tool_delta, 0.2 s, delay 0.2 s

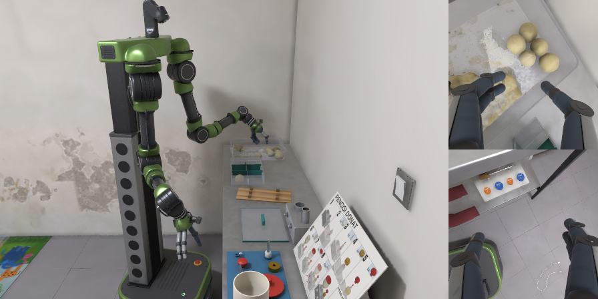R -143 869 1158, 25 91 -34, -37 -24 -90, 126, tips 0 -75 146, 12 74 147, -12 74 147. L 237 756 2124, 38 91 20, 73 -16 -66, 58, tips 0 38 146, 12 -37 147, -12 -37 147. Base. Camera 1672, 0 36 93, 100 1 0

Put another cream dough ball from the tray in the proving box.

R500500500i500500500m500500500 L553478562501505506501t500500500i500500500m500500500 B500500500
